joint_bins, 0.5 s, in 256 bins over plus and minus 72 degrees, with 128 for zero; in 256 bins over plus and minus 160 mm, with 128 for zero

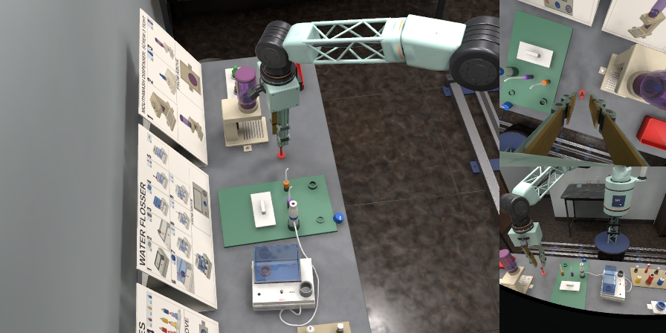R joints 27 77 31 0 72 -37, 1018 -493 109, 0 0 -100, 18 -98 0, 36. Torso joints 216. Camera 1123 667 1546, 0 -59 -81, -99 9 -6

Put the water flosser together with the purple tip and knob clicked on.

128 129 130 127 125 129 45 128
